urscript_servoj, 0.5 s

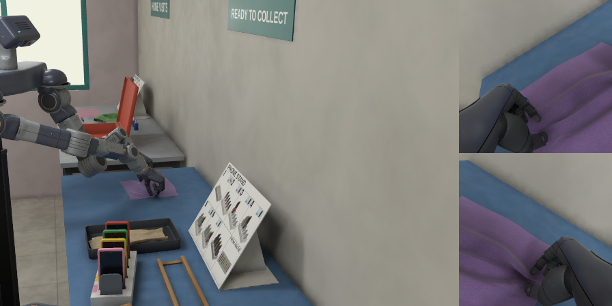R joints -45 69 -96 22 60 -35 59, 453 349 16, -6 17 -98, 86 51 3, 6, tips 15 30 125, 16 59 126, 6 44 74, -10 40 66, -22 39 60. L joints 4 32 85 93 6 -84 -58, 345 516 16, 10 -13 -99, -86 -51 -2, 10, tips 15 -26 125, 16 -58 126, 7 -44 74, -10 -40 66, -21 -39 60. Torso joints 606. Base. Camera 1176 -1644 820, -19 94 -28, 98 21 4
servoj([-0.7933, 1.2119, -1.6835, 0.3756, 1.0407, -0.6076, 1.0383]) # right
rq_move(238) # right
set_thumb([0.015, 0.030, 0.125]) # right
set_index([0.016, 0.059, 0.126]) # right
set_middle([0.006, 0.044, 0.074]) # right
set_ring([-0.010, 0.040, 0.066]) # right
set_little([-0.022, 0.039, 0.060]) # right
servoj([0.0731, 0.5556, 1.4857, 1.6270, 0.1006, -1.4630, -1.0202]) # left
rq_move(229) # left
set_thumb([0.015, -0.026, 0.125]) # left
set_index([0.016, -0.058, 0.126]) # left
set_middle([0.007, -0.044, 0.074]) # left
set_ring([-0.010, -0.040, 0.066]) # left
set_little([-0.021, -0.039, 0.060]) # left
set_torso([0.606])
set_base([0.000, 0.000, 0.0000])

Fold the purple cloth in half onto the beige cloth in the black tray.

servoj([-0.8021, 1.2141, -1.6735, 0.3553, 1.0507, -0.6044, 1.0183]) # right
rq_move(255) # right
set_thumb([0.015, 0.033, 0.124]) # right
set_index([0.017, 0.048, 0.125]) # right
set_middle([0.006, 0.043, 0.074]) # right
set_little([-0.021, 0.039, 0.060]) # right
servoj([0.0793, 0.5625, 1.4786, 1.6200, 0.1000, -1.4591, -1.0198]) # left
rq_move(247) # left
set_thumb([0.015, -0.029, 0.124]) # left
set_index([0.017, -0.048, 0.125]) # left
set_middle([0.006, -0.044, 0.074]) # left
set_base([0.000, 0.000, -0.0001])
